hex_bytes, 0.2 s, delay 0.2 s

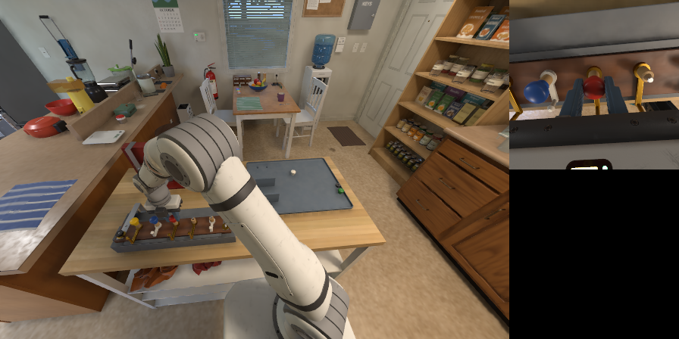R -331 609 371, 0 100 1, 100 0 9, 27. Base. Camera 731, 0 68 73, 100 0 0

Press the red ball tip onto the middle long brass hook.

7FF8007E8800800800FFF800800800
